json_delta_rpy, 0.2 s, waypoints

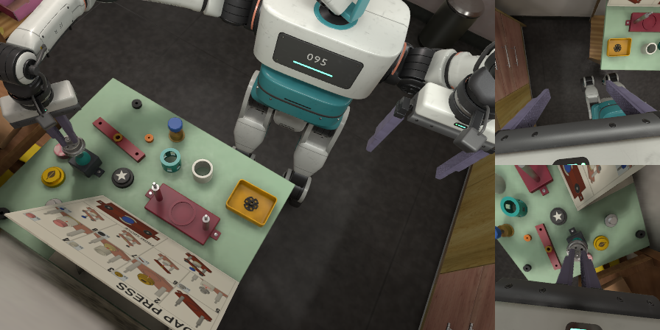R 505 -476 1008, 0 0 -100, 73 -69 0, 14. L 350 225 1220, 0 0 -100, 0 -100 0, 128. Camera 745 -13 1758, -43 -5 -90, -36 92 12

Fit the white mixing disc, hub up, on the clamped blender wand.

{"right": {"position": {"x": 0.0, "y": 0.0, "z": -5.5}, "grip": 0.00}, "left": {"position": {"x": 0.1, "y": -0.1, "z": 0.0}}}
